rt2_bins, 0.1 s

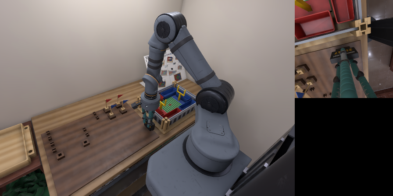R 418 -63 70, 0 0 -100, -87 -49 0, 29. Base. Camera -5 326 719, 59 -51 -63, -61 -79 6

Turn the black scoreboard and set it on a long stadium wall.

0 130 126 147 128 128 130 212 128 128 128
